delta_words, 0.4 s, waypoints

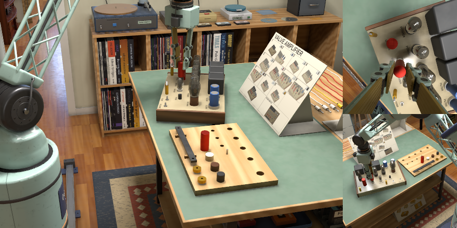R 42 656 1784, 0 100 0, 85 0 -52, 28. Camera 809, 0 45 89, 100 0 0

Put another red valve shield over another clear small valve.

R down 33 tipaway 0 close 28
